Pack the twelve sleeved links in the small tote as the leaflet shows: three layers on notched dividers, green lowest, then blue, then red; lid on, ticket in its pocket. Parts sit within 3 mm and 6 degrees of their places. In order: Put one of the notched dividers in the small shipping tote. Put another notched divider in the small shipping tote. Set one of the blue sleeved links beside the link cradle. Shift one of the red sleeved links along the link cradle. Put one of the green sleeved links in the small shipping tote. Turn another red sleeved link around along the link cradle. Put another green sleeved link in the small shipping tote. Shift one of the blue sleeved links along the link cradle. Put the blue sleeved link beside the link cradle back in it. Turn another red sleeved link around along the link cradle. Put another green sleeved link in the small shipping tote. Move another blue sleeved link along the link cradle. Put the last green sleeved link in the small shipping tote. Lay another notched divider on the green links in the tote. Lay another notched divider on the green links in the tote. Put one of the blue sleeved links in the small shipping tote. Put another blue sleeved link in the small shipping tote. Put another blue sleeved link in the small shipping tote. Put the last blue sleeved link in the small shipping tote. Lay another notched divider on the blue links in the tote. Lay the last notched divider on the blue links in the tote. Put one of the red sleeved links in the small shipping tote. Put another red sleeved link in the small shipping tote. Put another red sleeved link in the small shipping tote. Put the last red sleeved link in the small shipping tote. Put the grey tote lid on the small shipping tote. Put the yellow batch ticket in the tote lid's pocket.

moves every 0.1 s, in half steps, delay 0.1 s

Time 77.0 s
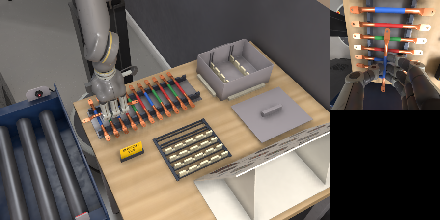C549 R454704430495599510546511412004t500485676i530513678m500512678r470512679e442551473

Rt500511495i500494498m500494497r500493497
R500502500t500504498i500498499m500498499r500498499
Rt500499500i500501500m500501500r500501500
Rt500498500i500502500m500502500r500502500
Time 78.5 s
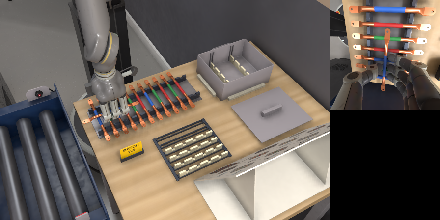C549 R454704430495599510546511412012t500481676i530516678m500516678r470517678e442551474

R528466511500480500500
R549468524500464500500
R572476537500448500500
R587482544499434502500
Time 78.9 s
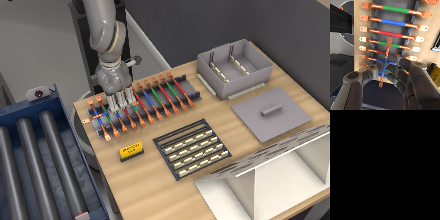C549 R460696433494599509559510420012t500481676i530516678m500516678r470517678e444546479

R594490548499430502500
R595494551502430501500
R596498549503428499500e535498509
R595502551501428498500e537502508
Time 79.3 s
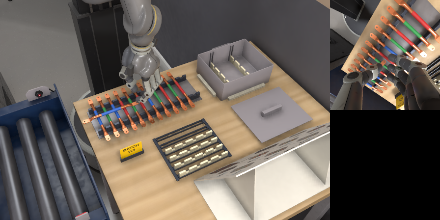C549 R480694443490599504591511460012t500481676i530516678m500516678r470517678e454542483

R593508550500430500500e544506506
R593512550500430500500
R586520546500436500500
R573524540501444498500
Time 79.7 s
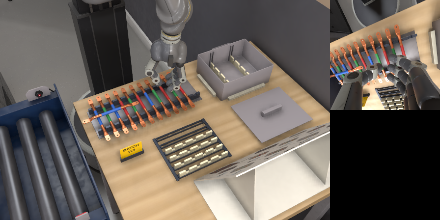C549 R501695454489599498598511514012t500481676i530516678m500517678r470517678e464543485

R552526527501462498500
R529526515501478498500
R511516506
hold
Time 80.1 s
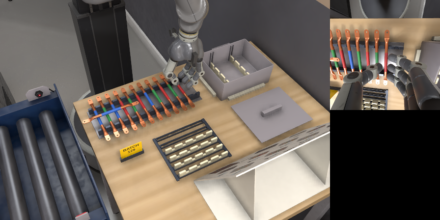C549 R513701461490599496589511544012t500481676i530516678m500517678r470517678e472548483

hold
hold
R497508501
R497516501
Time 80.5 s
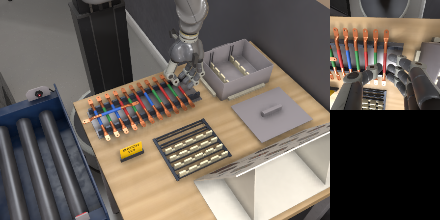C549 R514702461491599496589510544012t500481676i530516678m500517678r470517678e472548483

R498520499
R499518497
R498518499
R497516501
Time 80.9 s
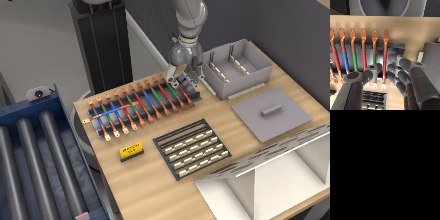C549 R513705461491599496589510544012t500481676i530516678m500517678r470517678e474551481

R500510500
R498504499
Rt500499501
Rt500502501i500496500m500496500r500497501
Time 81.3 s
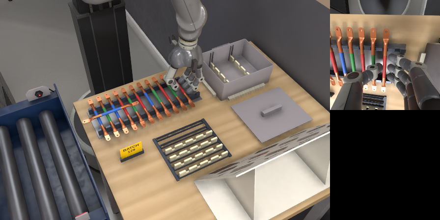C549 R513708461491599496589510544011t500482675i530516678m500517678r470517678e475552481

Rt500503501i500495500m500495500r500496501
Rt500504500i500495500m500495500r500496500
R500500500t500499500i500498500m500499500r500494500
Rt500503499i500498499m500498499r500498499
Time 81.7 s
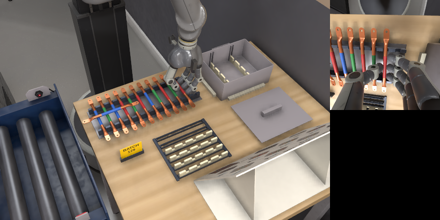C549 R513708461491599496589510544006t500484676i530513678m500514679r470514679e475552481

Rt500508497i500495498m500495498r500495498
Rt500514494i500493497m500492497r500494497
Rt500516493i500492497m500492497r500493497
Rm500492497r500492497
